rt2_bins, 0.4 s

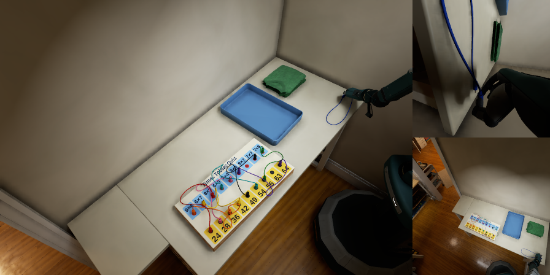R 193 -509 35, -35 -65 -67, 88 -47 0, 1, tips 18 34 106, 19 58 107, 6 43 68. Base. Camera 760 633 1098, 14 -59 -79, -99 -13 -8

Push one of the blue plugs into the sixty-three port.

0 129 129 132 128 128 128 255 128 128 128 128 127 128 128 128 125 128 128 128
